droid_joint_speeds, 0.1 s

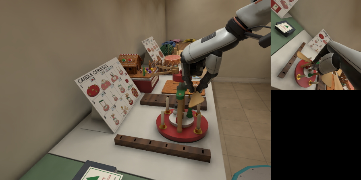R joints -14 0 122 -66 50 56, 582 8 253, -2 -23 -97, 91 -40 8, 0, tips 20 57 176, 24 77 178, 9 64 89, -14 61 80, -31 59 73. Torso joints 536. Base. Camera 767 499 485, 3 -91 -41, -100 1 -10

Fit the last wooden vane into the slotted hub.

[0.39, -0.18, -0.24, 0.40, 0.02, -0.80, 1.00, 0.000, 0.000, 0.000, 0.000, 0.000, 0.000, 0.000, 0.000, 0.000, 0.000, 0.000, 0.000, 0.000, 0.000, 0.000, 0.000, 0.000, 0.000, 0.00]
